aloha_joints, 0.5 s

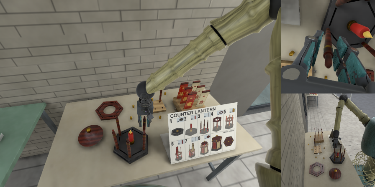R joints 131 18 37 125 -68 -41 78, 569 -49 176, 0 1 -100, 2 100 1, 32. Torso joints 680. Base. Head -3 40. Camera 135 -5 758, 76 -4 -65, -5 -100 0
[2.295, 0.317, 0.643, 2.178, -1.187, -0.719, 1.368, 0.28, 0.680, 0.000, 0.000, 0.000, -0.052, 0.703]

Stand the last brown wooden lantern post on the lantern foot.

[2.353, 0.360, 0.688, 2.183, -1.111, -0.793, 1.313, 0.29, 0.681, 0.000, 0.000, 0.000, -0.052, 0.704]
